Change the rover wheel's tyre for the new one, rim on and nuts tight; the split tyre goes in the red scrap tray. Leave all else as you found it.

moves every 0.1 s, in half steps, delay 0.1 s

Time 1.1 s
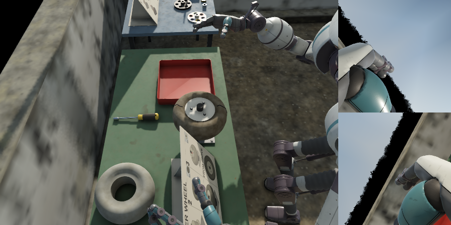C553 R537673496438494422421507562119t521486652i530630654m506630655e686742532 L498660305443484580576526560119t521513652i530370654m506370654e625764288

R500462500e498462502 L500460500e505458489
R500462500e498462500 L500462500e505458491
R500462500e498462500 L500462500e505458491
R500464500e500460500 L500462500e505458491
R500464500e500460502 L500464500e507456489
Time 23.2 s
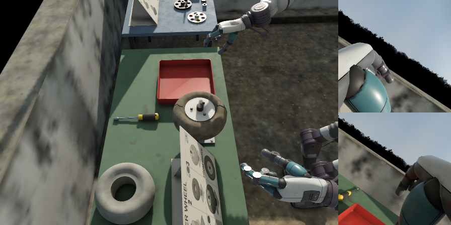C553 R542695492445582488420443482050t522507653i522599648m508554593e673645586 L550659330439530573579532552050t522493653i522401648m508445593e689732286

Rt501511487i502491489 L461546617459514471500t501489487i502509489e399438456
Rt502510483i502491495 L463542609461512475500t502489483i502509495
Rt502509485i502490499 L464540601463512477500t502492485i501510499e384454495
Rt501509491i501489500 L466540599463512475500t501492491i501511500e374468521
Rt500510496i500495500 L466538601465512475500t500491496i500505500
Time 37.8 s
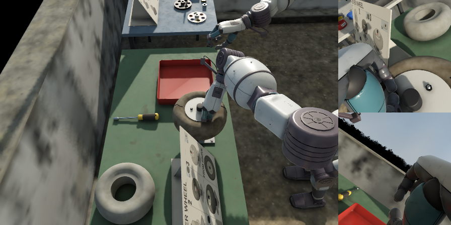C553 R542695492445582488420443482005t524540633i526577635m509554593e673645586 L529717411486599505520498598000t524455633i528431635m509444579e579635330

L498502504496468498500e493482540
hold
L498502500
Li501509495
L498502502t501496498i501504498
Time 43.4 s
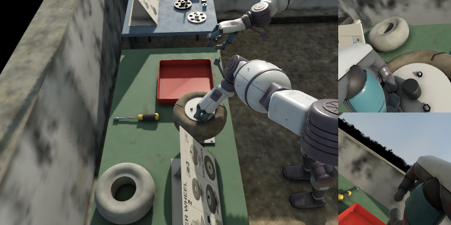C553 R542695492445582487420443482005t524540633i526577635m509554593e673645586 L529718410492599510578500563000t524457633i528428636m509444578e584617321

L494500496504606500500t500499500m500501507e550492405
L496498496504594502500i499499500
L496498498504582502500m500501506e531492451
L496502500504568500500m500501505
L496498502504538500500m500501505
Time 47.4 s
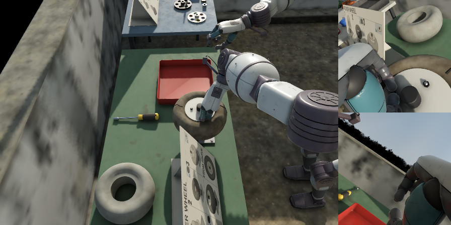C553 R542695492445582487420443482005t524540633i526577635m509554593e673645586 L529717411488599506547500588000t524456633i528429636m509444578e580620331

L496502496502606502500t500502500m500501504e545486391
L494500498504608502500e550490395
L496498498504606500500t500499500i499499500m500501506e550492405
L496498496504594500500t500499500m500501505e542492427
L496500498504582502500m500500506
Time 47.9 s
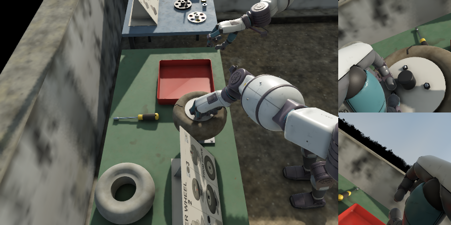C553 R542695492445582487420443482005t524540633i526577635m509554593e673644586 L528718410500599513600499508002t524458633i528426636m509445583e591615307

L496500500504568502500e521484471
L496498500504538500500
L496498500504512500500m500500501
Lm500500502
hold
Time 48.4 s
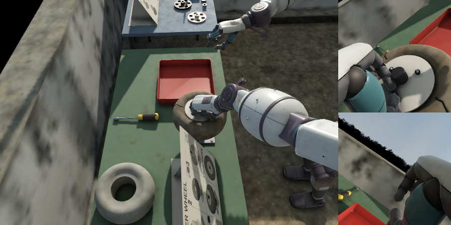C553 R542695492445582487420443482005t524540633i526577635m509554593e673645586 L528718410505599513592500461001t524457633i527426636m509445588e596612301

Lt500498500i500503500m499500504
L502500502t500495500i500505500e500512496
Li500505500e502518490
Lt500501500i501505500m500500501e502518490
Lt500501500i500501499e502518490
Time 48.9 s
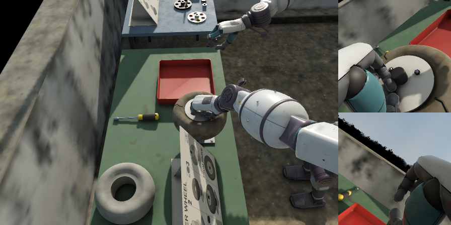C553 R542695492445582487420443482005t524540633i526577635m509554593e673645586 L528717410505599513592500461000t524455633i527429636m508446593e596614299

L498502500500498498500t501498498i501504497m500500499
Lm500500497
Lt501496499m500501496
Lm500500496
Lt501495498i501504498m500500496
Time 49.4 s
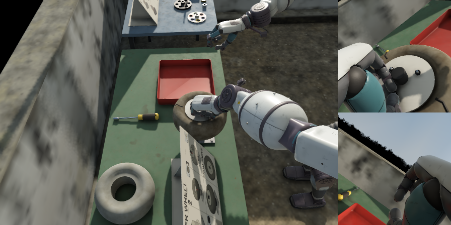C553 R542695492445582487420443482005t524540633i526577635m509554593e673645586 L528717410506599513592500462000t524456633i527431635m508446591e596616298

L502500500500488500500m500500496e500516494
L504500500500456500500m500500496e494546492
L504500498500428500500t501495498i501505498m500500496
L506502500498410500500t501494497i501506497m500500496e467530545
L506502504498400500500t501493497i501507497m500500496e454508577
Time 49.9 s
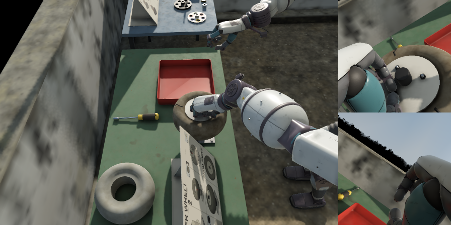C553 R542695492445583488420444482005t524540633i526577635m509554593e673646586 L528717410502599515600499491000t525455633i528430635m508446584e595623298

L506502504498394500500
L506502506496392500500t501492496i501508496m500499498e447518607
L504502506496394498500t501491496e451510615
L502502508496394498500t501490495i501509495e457510617
L502502508496394498500e465522607
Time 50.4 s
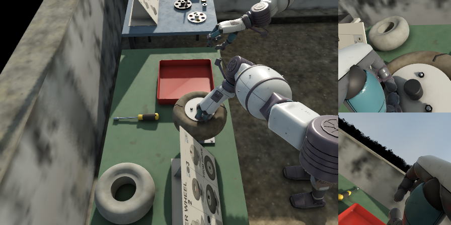C553 R542695492445582488420443482005t524540633i526577635m509554593e673645586 L529717410489599511563498577000t524455633i527431635m508445580e583627321

L502502508496396496500m500499499e473498607
L500502506496430498500e484478580
L498502504496472500500
hold
hold
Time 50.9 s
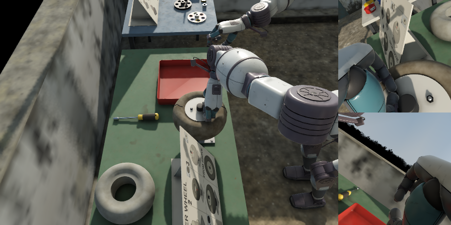C553 R542695492445582487420443482005t524540633i526577635m509554593e673645586 L530717411486599500497499600000t524454633i527430635m508444579e577626341

L498502500t501492496i501508496
L498502500500508500500t501497498i501503498
L496502496500544500500t500501500i500499500e509476470
L496502494500582500500
L496502494500602500500i500499500e526462419
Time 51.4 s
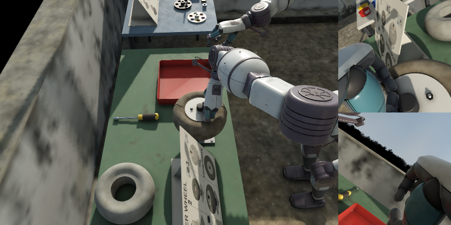C553 R542695492445582487420443482005t524540633i526577635m509554593e673645586 L529717411486599501503499600000t524454633i527430635m508444579e578624339

L496502494502606500500t500502500i500499500e534462407
L496500494502606502500t500503500i500498500
L496500494502608502500e545486393
L494500496504608500500i499498500m500500501e550488397
L494496498504604500500t500499500m500501506
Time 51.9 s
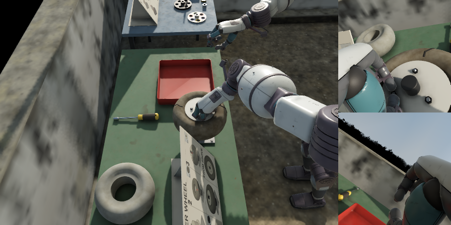C553 R542695492445582487420443482005t524540633i526577635m509554593e673645586 L528718410494599511589500546002t524458633i527428635m508444579e587616316

L496498498504594502500m500500507e542496425
L496498500504584502500i500499500m500500507
L496498500504568500500m500501506e519484476
L496498500504536500500m500502505
L496496500504512500500m500501505
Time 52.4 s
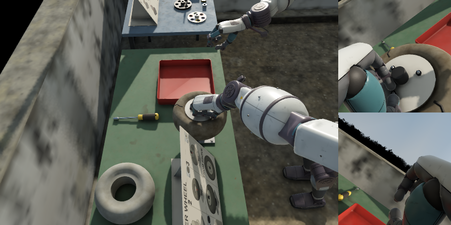C553 R542695492445582487420443482005t524540633i526577635m509554593e673645586 L528718410505599512594499465001t524457633i527426635m508445587e595613301

hold
hold
L500502500502498500500t500498500i500502500m500500501
Lt500495500i500505500m500500501e500516494
L500500500500498500500e502524488
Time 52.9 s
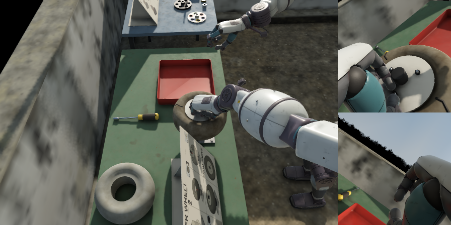C553 R542695492445582487420443482005t524540633i526577635m509554593e673645586 L528717410506599513592500461000t524457633i527426635m508446592e596613300

Lt501501500i501505500e502520490
Li501505500
Lt500498499i500502499
L500502500500498500500t500496499i500503498m500500498
Lt500494498m500500496
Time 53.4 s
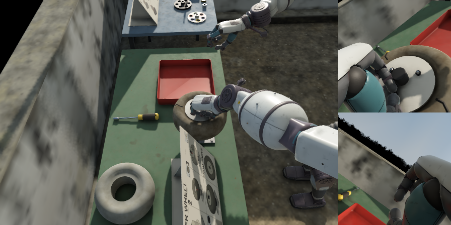C553 R542695492445582487420443482005t524540633i526577635m509554593e673645586 L527717410506599513592500462000t524456633i527432636m508446593e596616298

Li501504498
L500502500500494500500t501494497i501505497m500500496e500510496
L502502500500464500500m500500496e494544492
L504502498500432500500t501493497i501506497m500500496
L504502498500412500500
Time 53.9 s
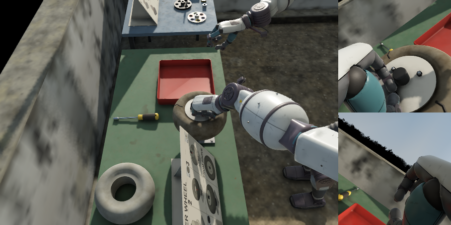C553 R542695492445582487420443482005t524540633i526577635m509554593e673645586 L528717410504599514596500473000t524455633i527431636m509446587e596620297

L506502502498402500500t500492497i501507497m500499497e456516571
L506502504498396498500e448504595
L504504506498394498500t501491496i502508496m500499497
L504504506496394498500e451512611
L504504506496392498500t502489495i502509495m500500497e455506619
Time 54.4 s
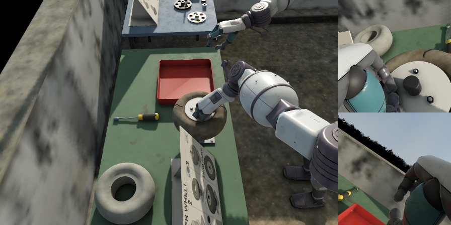C553 R542695492445582488420443482005t524540633i526577635m509554593e673645586 L529717410493599514585498552000t524455634i527431636m509445583e586626314

L502504508496392498500
L500504508496394496500e471508607
L500504506496422496500e482478586
L498504504496464498500
hold
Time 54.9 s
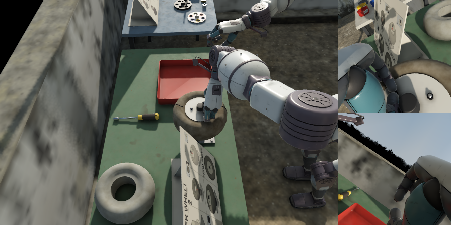C553 R542695492445582488420443482005t524540633i526577635m509554593e673645586 L530717411486599502500498600000t524454634i528431636m509445580e578627340

hold
Lm500499499
Lt501495498i501505498m500500499
L498504500500508500500t500501500i500501500m500501500
L496504496500544500500i500499500m500501501e509476470
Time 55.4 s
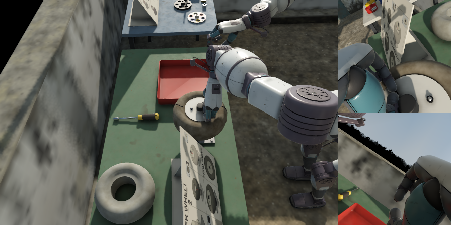C553 R542695492445582487420443482005t524540633i526577635m509554593e673645586 L530717411486599500496499600000t524454634i528430636m509444579e577627342

L494504494500584500500
L496502494500602502500t500501500i500498500e526458421
L498502494502606502500t500502500i500498500
L496500494502608500500t500503500i500497500e540474399
L494500494502608500500t500503500e546482395
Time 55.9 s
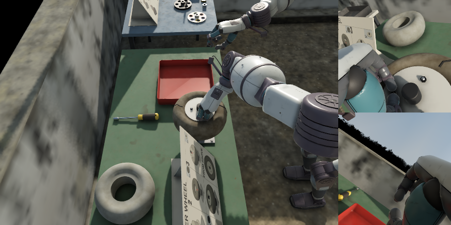C553 R542695492445582487420443482005t524540633i526577635m509554593e673645586 L529717411489599509563500578000t524456633i528428636m509445580e582619326

L494498496504608502500e550490397
L496498498504606502500t500499500i499499500m500500504e550494405
L496498498504594502500t500499500m500501505
L494498500504584500500m500500507e531486453
L494498500504570500500m500500507
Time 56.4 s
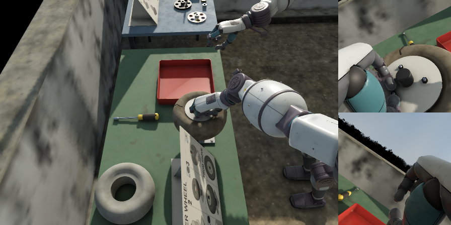C553 R542695492445582487420443482005t524540633i526577635m509554593e673645586 L528717410501599513600500492002t524458633i527426636m509445583e593615303

L496498500504538502500m500500506
L498498500504512500500m500500504
Li500501500
L500500500502500500500i500501499m500500501
L500500500
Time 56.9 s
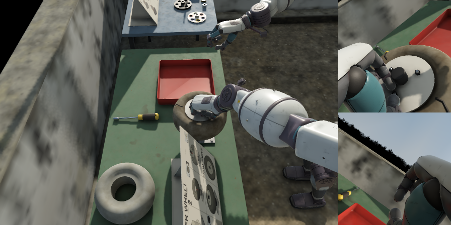C553 R542695492445582487420443482005t524540633i526577635m509554593e673645586 L528717410506599513592500461002t524458633i527426636m509446591e596613300

hold
Lt500498500i500502500m500500502
Lt500495500i500504501
Li500504500e500516494
L500500500500498500500t500501500i500505500
Li501506500e502518490
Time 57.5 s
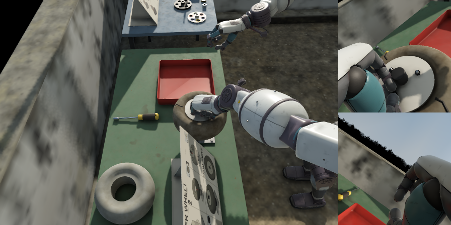C553 R542695492445582487420443482005t524540633i526577635m509554593e673645586 L528717410506599514592500461000t524455634i527429636m509446593e596614299

Lt501498498i501503498m500500499
Lt501496498m500500497
L502502500t501495498i501502497m500500496
L502500500500498500500t501494498i501504498m500500496
L500500500i501505498m500500496
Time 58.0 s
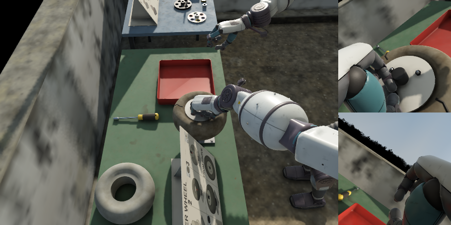C553 R542695492445582487420443482005t524540633i526577635m509554593e673645586 L528717410505599514592500462000t524455633i528431635m509446590e596616298

L500502502498488500500t500494498i500506498m500500496e498518496
Re500500500 L502502500498458500500e494546496
L504502498500428500500t501492497i501507497m500500497
L506502500500410500500e467526547
L506504502498400500500t501492496i502508495m500500497e454508577
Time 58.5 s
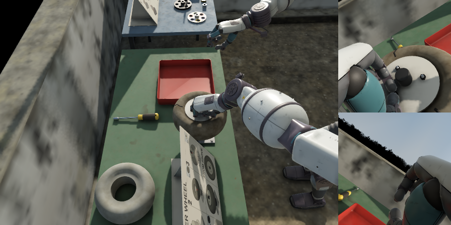C553 R542695492445582488420443482005t524540633i526577635m509554593e673645586 L528717410502599515600500491000t524455633i527431636m509446585e595623298

L506504504498394500500
L504504504498392500500t501491495i502509495m500499497e448516603
L504504506496394498500e451508615
L502502506496394498500e457510617
L500502508496394498500t501490495m500499498e465526607
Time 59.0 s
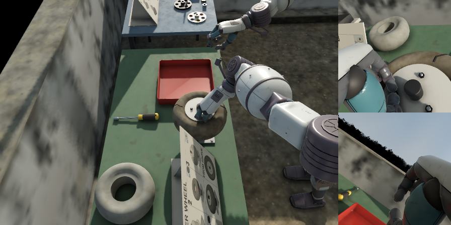C553 R542695492445582488420443482005t524540633i526577635m509554593e673645586 L529717410489599511563498578000t524455633i529431636m509445581e583627321

L500502508496396496500e473500607
L500502506496430498500e484478580
L498502504496472498500
hold
hold
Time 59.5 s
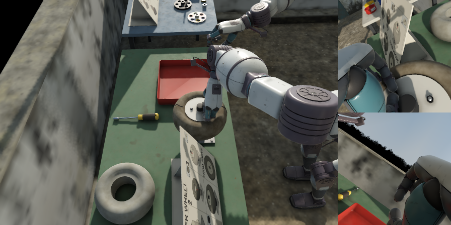C553 R542695492445582487420443482005t524540633i526577635m509554593e673645586 L530717411486599500497500600000t524455633i529431636m509444579e577626341

L498502500500500500500t501491496i500508496
L498502500500506500500t501496498i500503498
L498502496500544500500t500501500i501500500e509476470
L496502494500584500500i501499500
L496502492502602500500t500502500e526462419
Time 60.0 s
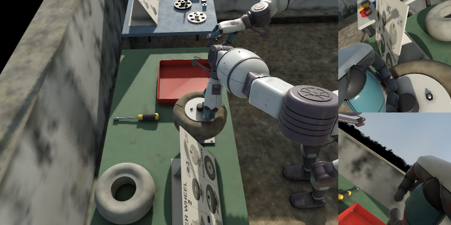C553 R542695492445582487420443482005t524540633i526577635m509554593e673645586 L529717411486599502511500599000t524455633i528430636m509444579e578624339

L496502494502606500500i499498500e534464405
L496500494502608502500t500503500i500497500e540474399
L496500496502608502500e546482395
L494498496504606502500e550488397
L494498498504604500500t501500500i499499500m500501506
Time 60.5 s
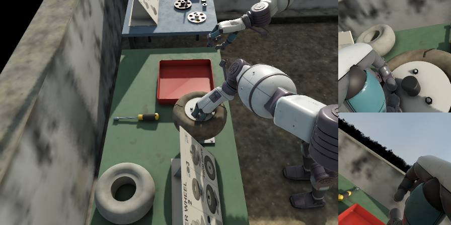C553 R542695492445582487420443482005t524540633i526577635m509554593e673645586 L528717410494599511589500546002t524458633i529427636m509444579e587616316

L496496498504594500500t500499500m500502509e542496425
L496500500504584502500i498499500m500502509e531486453
L494498502504568502500t500499500m500500507
L496498500504538500500m500500505
hold
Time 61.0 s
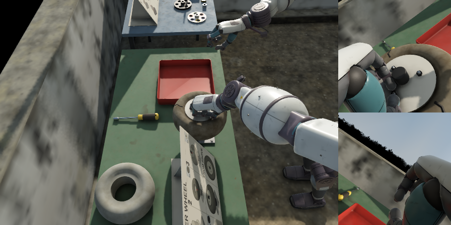C553 R542695492445582487420443482005t524540633i526577635m509554593e673645586 L528718410505599512594500466001t524458633i527426636m509446589e595613301

hold
L500500500502500500500
Lt500498500i500503500m500500501
L500502500t500495500i500505500e502512492
Li501506500e502518490
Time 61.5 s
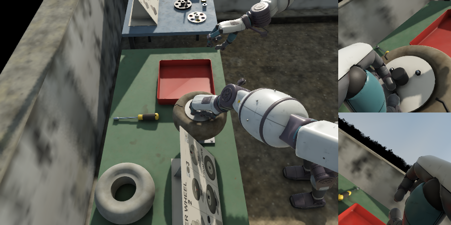C553 R542695492445582487420443482005t524540633i526577635m509554593e673645586 L527717410505599513592500461001t524457633i527426636m509446592e596612300

Lt500501500i501506500e502518490
L498500500500498500500t500500499i500501499e502518490
Lt501497498i501503497m500500498
Lm500500497
Lt501495499i501503499m500500496
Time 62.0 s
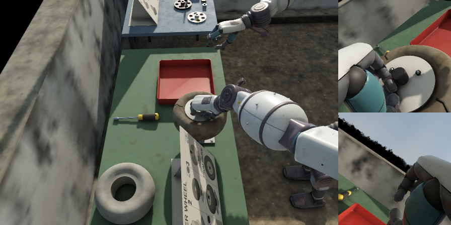C553 R542695492445582487420443482005t524540633i526577635m509554593e673645586 L527717410506599513592500462000t524456633i527431635m509446593e596617298

L502500500500498500500t501495498i500504499m500500496
Lt501494498m500500496
L502502502500488500500i501505497m500500497e498520496
Re500500500 L502502500500458500500t501494497i501506497m500500497e494546496
L504502498500430500500
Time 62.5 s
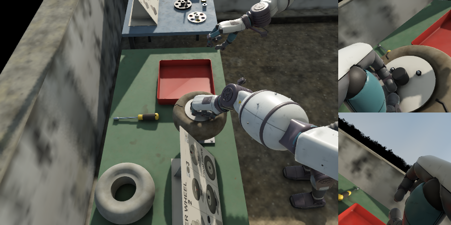C553 R542695492445582487420443482005t524540633i526577635m509554593e673645586 L528717410505599514594500466000t524455633i527431636m509446587e596618297

L506502500500410500500t501492496i501507496m500499497e467524547
L506502502498398500500
L506502504498394500500t501491496i502508496m500499497e448510593
L504502506498394498500
L504502506496394498500e451508615
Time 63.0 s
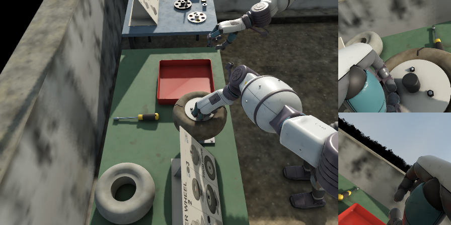C553 R542695492445582488420443482005t524540633i526577635m509554593e673645586 L529717410493599515588499547000t524455633i527431635m509445583e588626310

L502504506496392498500t501490495i501509495m500500498e457506617
L502504508496392498500e465522607
L500504508496396496500e472502605
L500502506496430496500e484480578
L498502504496472498500m500499499
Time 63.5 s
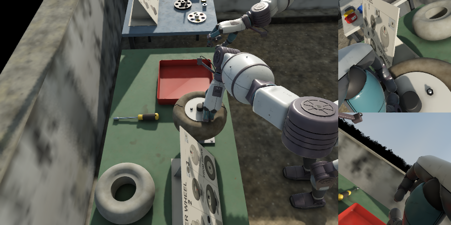C553 R542695492445582488420443482005t524540633i526577635m509554593e673645586 L529717411486599503509498600000t524455633i527431635m509445580e578628337

hold
hold
L498502500500500500500t502491496i502508496
L498502500500508500500t501496498i501503498
L496502498500544500500t500501500i500499500e509478470
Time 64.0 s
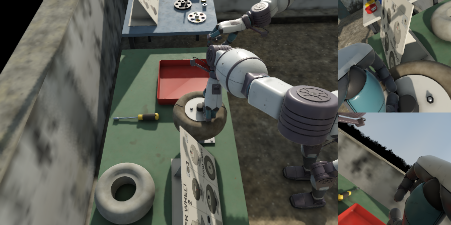C553 R542695492445582487420443482005t524540633i526577635m509554593e673645586 L530717411486599500496499600000t524455633i527431636m509444579e577627341

L494502494500584500500
L496502492500602502500t500502500e526460419
L498504492502606502500t500502500i500499500e534464405
L496500494502606500500t500502500i500497500e540470401
L494498496502606500500t500502500i499497500
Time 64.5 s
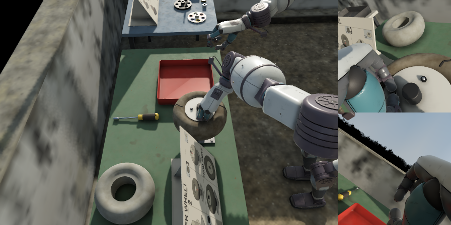C553 R542695492445582487420443482005t524540633i526577635m509554593e673645586 L529717410490599509564500577000t524457633i527430636m509444579e582619326

L494500498504608502500e550494395
L494498498504606502500t501500500m500501505
L496496498504594502500t500499500i500499500m500501506e542494427
L496498500504582500500m500501507
L496498502504568500500t500499500m500501506e519478478
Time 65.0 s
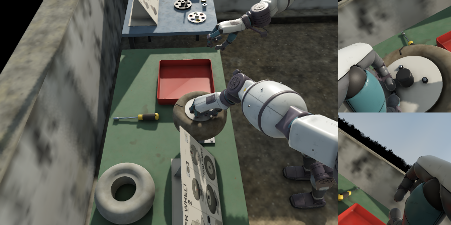C553 R542695492445582487420443482005t524540633i526577635m509554593e673645586 L528717410501599513600500492002t524458633i527427636m509445583e593615303

L496498500506538500500m500501506
L496496500m500500505
hold
hold
L500500500500500500500t500498500i500503500m500500502e500512496
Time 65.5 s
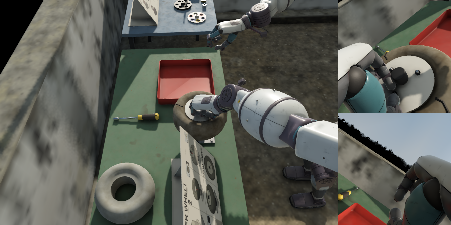C553 R542695492445582487420443482005t524540633i526577635m509554593e673645586 L527717410506599513592500461001t524457633i527426636m509446591e596612300

Lt500495500i500505500e502518490
L500500500500498500500e502518490
Lt500501500i501505500e502518490
Lt500500499i500501499
Lt501497498i501503498m500500498
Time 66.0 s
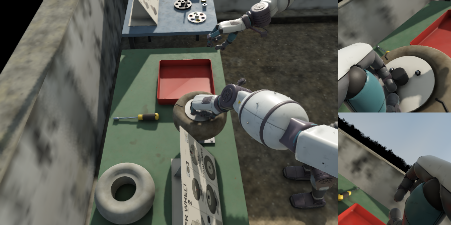C553 R542695492445582487420443482005t524540633i526577635m509554593e673645586 L528717410505599513592500462000t524455634i527430636m509446593e596616298

Lm500500496
L500500500500498500500t501495498i501503498
Li501504498m500500496
L500500500500494500500t501494498m500500496e498512500
L502502500500464500500i501505498m500500496e494542492
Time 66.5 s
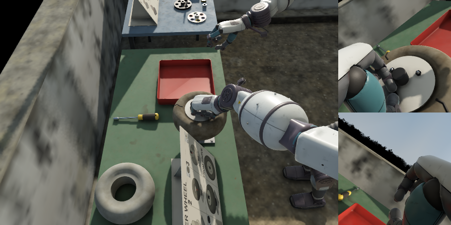C553 R542695492445582487420443482005t524540633i526577635m509554593e673645586 L527717410505599514593500463000t524456633i528431635m509446589e596617298

L504502498500432500500t501493497m500500496
L506502500498412500500i500506497m500500497
L506502502498402500500t501492496i501507496m500500497e456512573
L506502504498396500500
L504502504498394500500t501491496i501508496m500499498e447514607
